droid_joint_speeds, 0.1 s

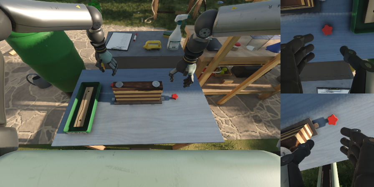R joints 122 37 -127 107 -66 19 -98, 523 -226 194, 1 1 -100, -27 -96 -1, 56, tips 0 -38 145, 23 36 146, 0 36 146, -23 36 147. L joints 112 24 -126 79 -68 25 45, 626 206 177, 0 0 -100, 14 99 0, 55, tips 0 37 145, 23 -36 147, 0 -36 147, -23 -36 147. Torso joints 761. Base. Head 0 56. Camera 127 -2 655, 56 0 -83, 0 -100 0

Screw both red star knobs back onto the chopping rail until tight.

[-0.51, 0.18, 0.07, -0.12, 0.09, -0.40, -0.54, 0.55, 0.000, 0.000, 0.000, 0.000, 0.000, 0.000, 0.000, 0.000, 0.000, 0.000, 0.000, 0.000, -0.33, -0.05, -0.06, -0.10, 0.25, -0.20, 0.04, 0.56, 0.000, 0.000, 0.000, 0.000, 0.000, 0.000, 0.000, 0.000, 0.000, 0.000, 0.000, 0.000, -0.005, 0.000, 0.000, 0.00, 0.00, 0.00]
